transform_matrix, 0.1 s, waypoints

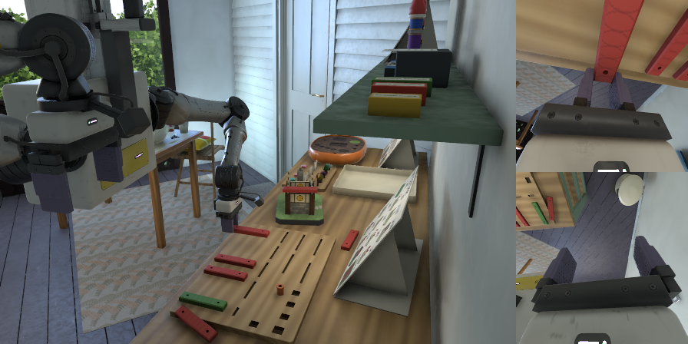R 312 -413 501, 0 0 -100, 0 -100 0, 94. L 244 293 79, 0 0 -100, -7 -100 0, 27. Base. Camera 664 -821 690, -26 91 -34, 96 27 -2
right matrix: 1.000 -0.001 0.000 0.312 -0.001 -1.000 0.000 -0.413 0.000 0.000 -1.000 0.501; gripper: 0.094
left matrix: 0.997 -0.072 -0.003 0.244 -0.072 -0.997 -0.002 0.293 -0.003 0.003 -1.000 0.079; gripper: 0.027
base: 0.000 0.000 0.000

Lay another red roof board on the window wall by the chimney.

right matrix: 1.000 -0.001 0.000 0.312 -0.001 -1.000 0.000 -0.413 0.000 0.000 -1.000 0.500
left matrix: 0.996 -0.093 -0.001 0.256 -0.093 -0.996 -0.001 0.341 -0.001 0.001 -1.000 0.101; gripper: 0.000
base: 0.000 0.000 0.001
